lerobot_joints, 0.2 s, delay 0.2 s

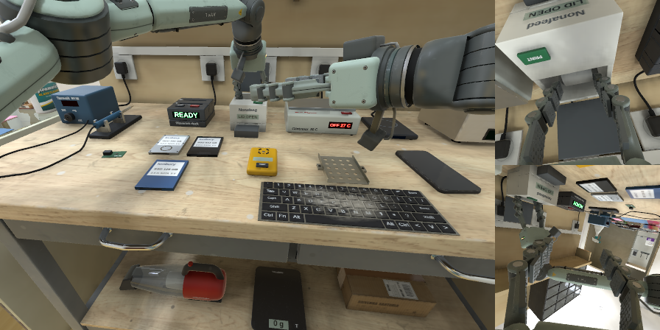R joints 125 56 -111 130 -137 20 -109, 546 0 163, 63 75 -21, -77 64 0, 78. L joints 112 5 -114 38 -77 66 -147, 840 71 78, 55 0 -84, 0 100 0, 54. Torso joints 160. Camera 158 9 244, 86 9 -51, 10 -99 0
{"right_j1.pos": 125.2, "right_j2.pos": 56.0, "right_j3.pos": -110.6, "right_j4.pos": 129.6, "right_j5.pos": -136.9, "right_j6.pos": 20.2, "right_j7.pos": -109.5, "right_grip.pos": 67, "left_j1.pos": 112.4, "left_j2.pos": 4.7, "left_j3.pos": -113.8, "left_j4.pos": 38.3, "left_j5.pos": -77.0, "left_j6.pos": 66.2, "left_j7.pos": -146.8, "left_grip.pos": 46, "t1.pos": 160.1}

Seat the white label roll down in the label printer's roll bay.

{"right_j1.pos": 125.2, "right_j2.pos": 56.0, "right_j3.pos": -110.6, "right_j4.pos": 129.6, "right_j5.pos": -136.9, "right_j6.pos": 20.2, "right_j7.pos": -109.5, "right_grip.pos": 67, "left_j1.pos": 113.1, "left_j2.pos": 3.5, "left_j3.pos": -113.0, "left_j4.pos": 35.1, "left_j5.pos": -76.2, "left_j6.pos": 68.2, "left_j7.pos": -148.8, "left_grip.pos": 47, "t1.pos": 160.2}
